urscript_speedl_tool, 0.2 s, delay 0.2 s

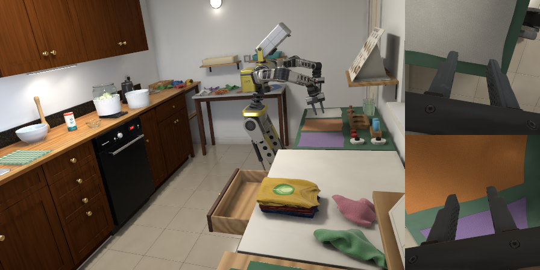R 699 591 1965, 22 97 -8, 90 -24 -35, 36. L 835 560 2393, -8 98 -18, -92 0 39, 36. Base. Camera 1501, -4 31 95, 99 14 0

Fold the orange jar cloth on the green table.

speedl(in_tool([0.001, 0.001, 0.009, 0.08, 0.02, 0.03]), a=5) # right
rq_move(173) # right
speedl(in_tool([0.154, -0.027, 0.055, 0.03, -0.05, 0.05]), a=5) # left
rq_move(171) # left
set_base([0.000, 0.000, 0.00])
